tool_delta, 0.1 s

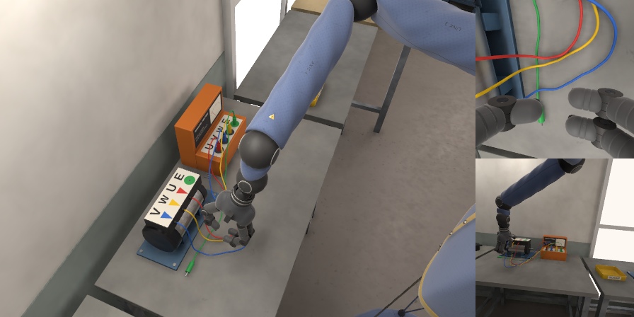R -62 994 562, -32 95 -2, 83 27 -48, 23, tips 0 -24 159, 15 22 160, -15 22 160. Camera 1099, -1 76 65, 100 2 0

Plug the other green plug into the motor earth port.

R478496517496503485499t500500500i500500500m500501500
